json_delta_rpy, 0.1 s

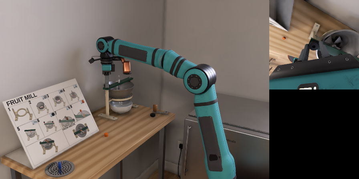R 697 -318 202, 0 0 -100, 24 -97 0, 35. Camera 319 1207 689, 14 -94 -31, -99 -15 1

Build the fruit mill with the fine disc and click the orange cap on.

{"arm": {"position": {"x": 0.3, "y": 0.6, "z": 0.5}, "rotation": {"roll": -0.2, "pitch": 0.0, "yaw": 11.7}, "grip": 0.39}}
